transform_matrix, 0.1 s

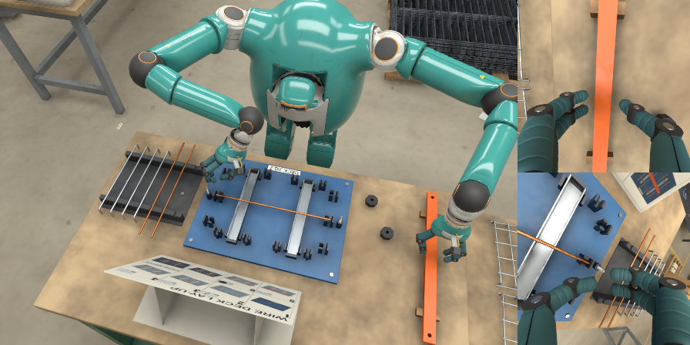R 442 -172 122, 29 -40 -87, 50 -71 50, 16, tips 0 -17 129, 12 16 130, -12 16 131. L 486 465 57, 16 0 -99, 0 -100 0, 44, tips 0 31 145, 12 -30 147, -12 -30 147. Base. Camera 1001 147 1045, -54 -18 -82, -26 96 -4
right matrix: 0.812 0.504 0.293 0.442 0.583 -0.705 -0.404 -0.172 0.003 0.499 -0.867 0.122; gripper: 0.016; thumb: 0.000 -0.017 0.129; index: 0.012 0.016 0.130; middle: -0.012 0.016 0.131
left matrix: 0.988 -0.001 0.156 0.486 -0.001 -1.000 0.000 0.465 0.156 0.000 -0.988 0.057; gripper: 0.044; thumb: 0.000 0.031 0.145; index: 0.012 -0.030 0.147; middle: -0.012 -0.030 0.147
base: 0.000 0.000 0.000

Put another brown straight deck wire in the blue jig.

right matrix: 0.894 0.387 0.227 0.445 0.449 -0.776 -0.444 -0.213 0.004 0.499 -0.867 0.121
left matrix: 0.988 0.000 0.157 0.486 -0.001 -1.000 0.001 0.465 0.157 -0.001 -0.988 0.058; thumb: 0.000 0.030 0.146; middle: -0.012 -0.029 0.146
